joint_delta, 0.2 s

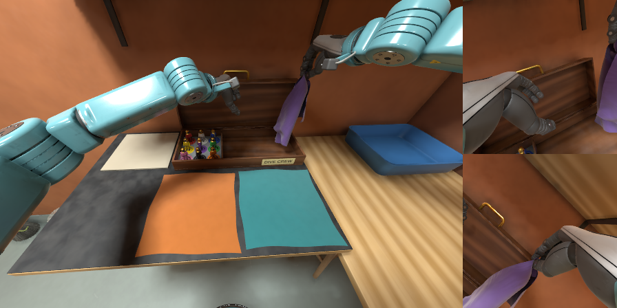R joints 138 53 -113 104 -125 46 -115, 659 -246 291, 53 6 -85, 84 10 53, 0, tips 15 44 122, 22 53 125, 4 54 124. L joints 98 18 -75 87 42 -55 80, 664 -46 205, 28 -52 -81, -94 3 -34, 50, tips 15 -14 124, 21 -80 125, 4 -79 125. Torso joints 229. Base. Head -3 43. Camera 184 -4 428, 73 -4 -68, -5 -100 0

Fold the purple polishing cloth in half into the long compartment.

R521511495524509513502500t502510496i499492497m500499499 L461512516513505539524499t500499500i500500500m500500500 B500500500 E500499
